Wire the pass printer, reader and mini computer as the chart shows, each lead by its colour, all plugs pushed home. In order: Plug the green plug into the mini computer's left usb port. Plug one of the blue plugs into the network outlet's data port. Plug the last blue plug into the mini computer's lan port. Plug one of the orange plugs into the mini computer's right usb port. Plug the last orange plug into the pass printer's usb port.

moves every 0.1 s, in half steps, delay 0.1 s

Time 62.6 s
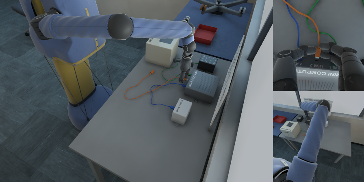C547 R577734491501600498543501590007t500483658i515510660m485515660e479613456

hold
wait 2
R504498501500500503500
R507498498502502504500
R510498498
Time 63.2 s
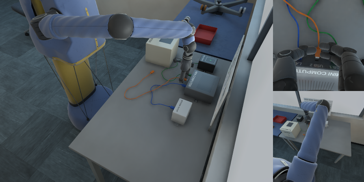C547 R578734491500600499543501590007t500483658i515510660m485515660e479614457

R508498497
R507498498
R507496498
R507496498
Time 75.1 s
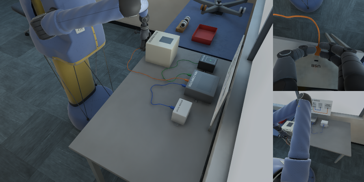C547 R515735583504600497538501592008t500482659i515510660m485514661e489604490

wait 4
R503496500499502499500
R507494498
R510494495499502499500
R511496494
R510498495
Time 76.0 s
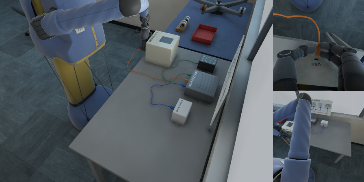C547 R517734582504600497539501592008t500482659i515510660m485514661e489603491

R510498495
R507498496
R506498497
hold
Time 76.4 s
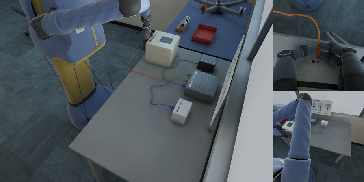C547 R519734581504600497539502592007t500482659i515510660m485514661e489603490

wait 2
R501498499
R506498497
R510498495
R511498494
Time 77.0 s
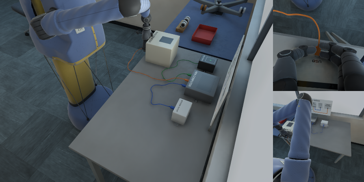C547 R519734581504600497539501592007t500482659i515510660m485514661e489604490

R511498494e498496496
R512500492e498498496
R511500494e498500496
R511498494e498502493
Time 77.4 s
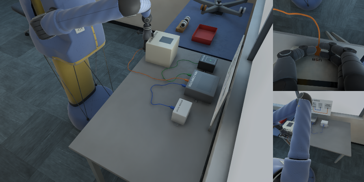C547 R521734580505600496539501592008t500482659i515510660m485514661e488603490

R512498492e500504492
Re500504492
R500500500t500514492i500490494m500487493
hold
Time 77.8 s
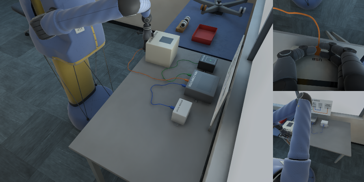C547 R521734580505600496539502592007t500482659i515510660m485514661e488603490

hold
R500498500
hold
hold
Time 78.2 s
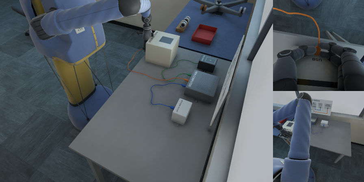C547 R521734580505600496539502592007t500482659i515510660m485514661e488603490

hold
R497500500
R496500502501502501500
hold
hold
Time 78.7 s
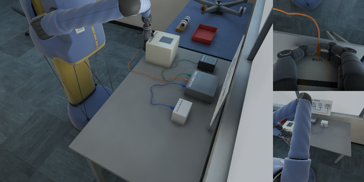C547 R521734580505600496539501592007t500482659i515510660m485514661e488603490

R496498502
R496496502t500506496i500499498m500495497
R493492502t500491502i500512502m500511502
R492486503t500484504i500519504m500517503
R487468505t500482505i500525504m500517503
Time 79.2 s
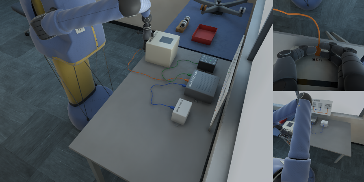C547 R520734580504600496540501592015t500480659i515515661m485518662e488602490

R481450509t500485502m500516501
R461428518m500510501e482456499
R440416526t500496500e477446504
R422410537m500502500e476442511
